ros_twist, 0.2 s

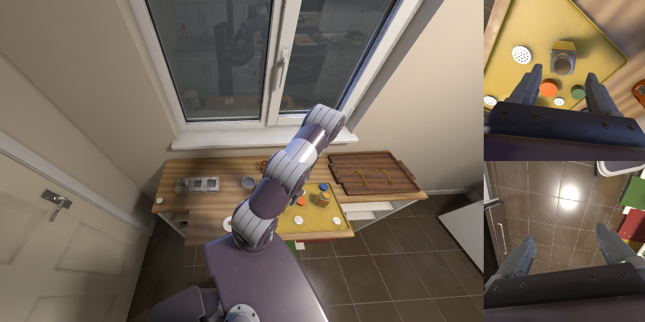R 239 -499 1082, 0 0 -100, 0 100 0, 94. L 337 314 987, 0 1 -100, -12 99 1, 66. Base. Head 67 52. Camera -28 68 1759, 25 57 -78, 92 -40 0

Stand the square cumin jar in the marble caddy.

right_twist: {linear: {x: 0.000, y: 0.000, z: 0.000}, angular: {x: 0.00, y: 0.00, z: 0.00}}
right_gripper: {position: 0.094}
left_twist: {linear: {x: -0.009, y: -0.010, z: -0.100}, angular: {x: -0.01, y: -0.01, z: 0.38}}
left_gripper: {position: 0.066}
cmd_vel: {linear: {x: 0.000, y: 0.000}, angular: {z: 0.00}}
head: {pan: 0.00, tilt: 0.00}
